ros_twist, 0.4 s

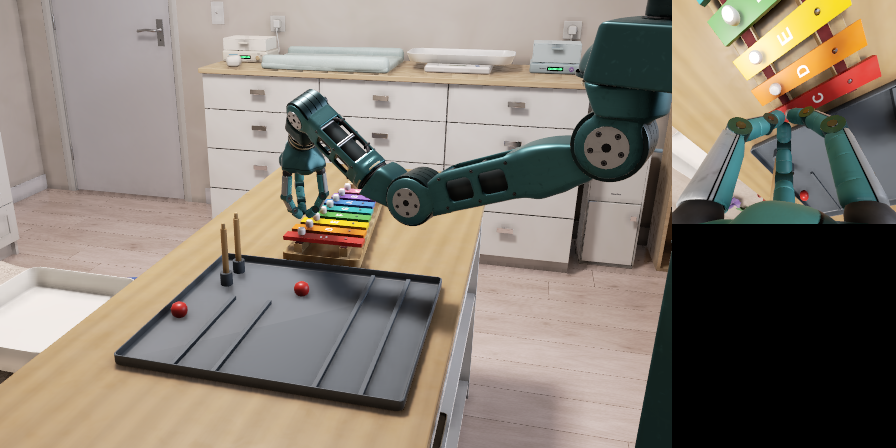R 678 101 884, 5 -4 -100, -87 49 -6, 5, tips 0 -8 153, 12 7 153, -9 5 153. Base. Camera -369 960 1366, 69 -63 -35, -67 -74 0

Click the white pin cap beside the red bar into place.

twist: {linear: {x: -0.013, y: 0.022, z: -0.024}, angular: {x: 0.06, y: 0.08, z: 0.07}}
gripper: {position: 0.000}
thumb: {thumb_x: 0.000, thumb_y: 0.000, thumb_z: 0.000}
index: {index_x: -0.010, index_y: -0.007, index_z: 0.000}
middle: {middle_x: 0.007, middle_y: -0.004, middle_z: 0.000}
cmd_vel: {linear: {x: 0.000, y: 0.000}, angular: {z: 0.000}}
